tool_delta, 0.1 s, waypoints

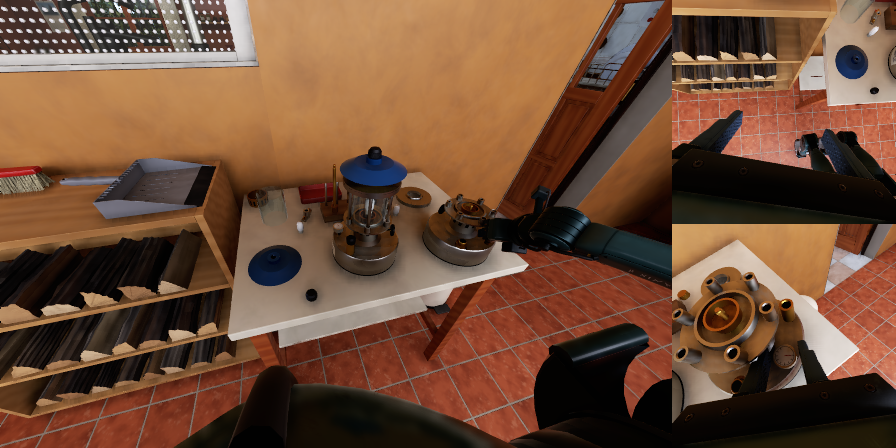R 408 397 431, 15 70 69, 98 0 -21, 38. L -437 199 110, 1 91 42, 100 0 -3, 110. Base. Camera 491, 0 64 77, 100 0 0

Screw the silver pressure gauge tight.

R501500500508500492500 L500500500500500500500 B500500500
